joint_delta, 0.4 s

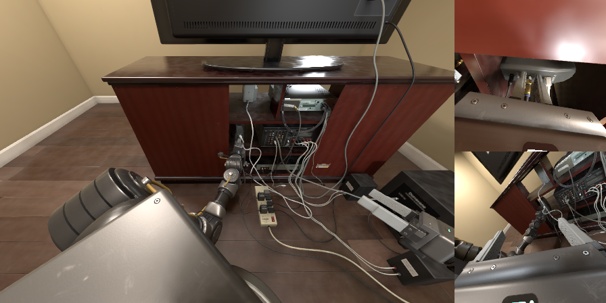R joints 37 26 -16 123 -62 -1 -84, 493 -48 489, 25 97 -7, 87 -25 -43, 110. L joints 18 1 19 84 18 -14 72, 667 514 254, 82 57 -7, 16 -10 98, 18. Torso joints 226. Head 45 41. Camera 110 59 812, 53 53 -66, 70 -71 0

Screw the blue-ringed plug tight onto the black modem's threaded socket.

L545453622327391860854500 E501500
